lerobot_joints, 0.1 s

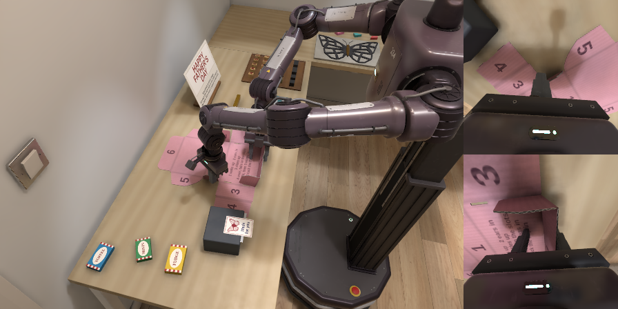R joints 75 20 -113 84 -53 -5 63, 436 -35 16, -3 17 -99, -100 0 3, 47. L joints 84 14 -121 57 -59 12 9, 575 141 56, 0 0 -100, 78 -63 0, 0. Torso joints 797. Base. Camera 394 814 939, 12 -67 -74, -98 -20 2
{"right_j1.pos": 75.2, "right_j2.pos": 20.0, "right_j3.pos": -113.3, "right_j4.pos": 83.6, "right_j5.pos": -52.6, "right_j6.pos": -4.7, "right_j7.pos": 62.6, "right_grip.pos": 43, "left_j1.pos": 84.1, "left_j2.pos": 13.8, "left_j3.pos": -121.0, "left_j4.pos": 57.2, "left_j5.pos": -59.1, "left_j6.pos": 11.8, "left_j7.pos": 9.1, "left_grip.pos": 0, "t1.pos": 797.4, "forward.pos": 0.0, "left.pos": 0.0, "turn_left.pos": 0.0}

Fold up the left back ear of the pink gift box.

{"right_j1.pos": 74.3, "right_j2.pos": 19.2, "right_j3.pos": -113.6, "right_j4.pos": 81.4, "right_j5.pos": -52.1, "right_j6.pos": -3.2, "right_j7.pos": 61.4, "right_grip.pos": 44, "left_j1.pos": 83.5, "left_j2.pos": 9.5, "left_j3.pos": -120.2, "left_j4.pos": 53.9, "left_j5.pos": -60.3, "left_j6.pos": 12.3, "left_j7.pos": 10.4, "left_grip.pos": 0, "t1.pos": 796.4, "forward.pos": 0.0, "left.pos": -0.1, "turn_left.pos": 0.0}
